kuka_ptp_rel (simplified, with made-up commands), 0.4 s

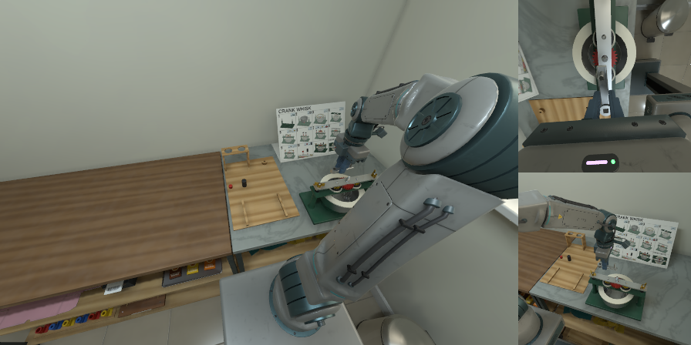R joints 92 14 59 110 -13 63 60, 374 -276 246, 0 1 -100, -100 -2 0, 15. Torso joints 532. Base. Head -14 46. Camera 2 130 695, 68 -17 -72, -25 -97 0

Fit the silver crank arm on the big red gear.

PTP_REL {A1 -2.34, A2 9.32, A3 -5.66, A4 -6.86, A5 -6.88, A6 0.56, A7 0.07}
GRIP(8.4)
